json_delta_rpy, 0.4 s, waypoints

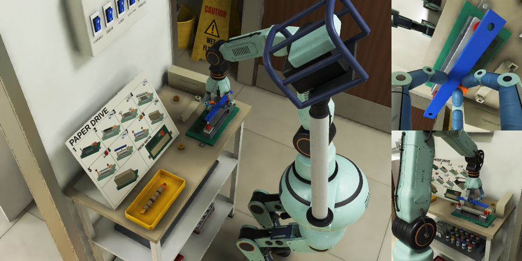R 349 -81 103, 0 0 -100, 98 -18 0, 22, tips 0 -24 132, 14 10 131, -14 10 131. Base. Camera -7 1120 1272, 24 -65 -72, -94 -34 0

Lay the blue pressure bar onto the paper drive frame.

{"arm": {"position": {"x": 1.0, "y": -0.7, "z": -6.1}, "rotation": {"roll": -1.0, "pitch": 0.1, "yaw": 0.2}, "grip": 0.06, "thumb": {"thumb_x": 0.0, "thumb_y": 9.0, "thumb_z": -5.0}, "index": {"index_x": 0.0, "index_y": -8.0, "index_z": -2.0}, "middle": {"middle_x": -1.0, "middle_y": -8.0, "middle_z": -2.0}}}
